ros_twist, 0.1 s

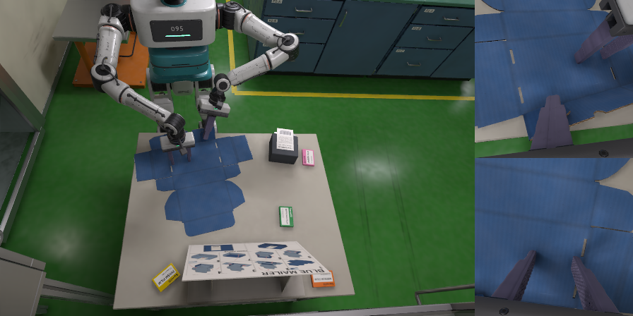R 548 -50 815, 1 0 -100, 8 -100 0, 60. L 456 72 845, 38 -32 -87, -6 -95 32, 0. Base. Camera 1166 -17 1885, -48 17 -86, 19 98 9

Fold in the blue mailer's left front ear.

right_twist: {linear: {x: 0.000, y: 0.000, z: 0.000}, angular: {x: 0.00, y: 0.00, z: 0.00}}
right_gripper: {position: 0.060}
left_twist: {linear: {x: 0.000, y: 0.000, z: 0.000}, angular: {x: 0.00, y: 0.00, z: 0.00}}
left_gripper: {position: 0.000}
cmd_vel: {linear: {x: 0.000, y: 0.000}, angular: {z: 0.00}}
